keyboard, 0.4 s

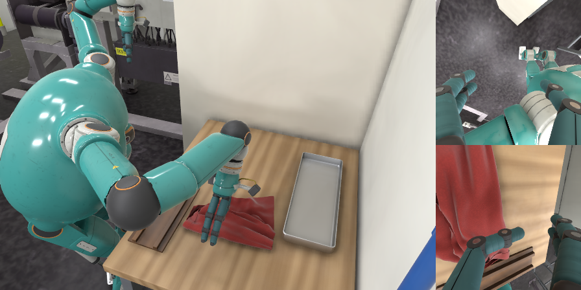R 10 655 534, -15 91 -38, -32 -41 -85, 44, tips 0 14 128, 12 76 145, -12 75 146. L -345 482 1230, -9 99 -3, 25 -1 -97, 106, tips 0 62 145, 12 -61 146, -12 -61 146. Base. Camera 1583, 1 60 80, 100 -1 0

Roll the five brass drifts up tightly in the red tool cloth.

R> a5 f31 s10 z4 middle 0 4 -2
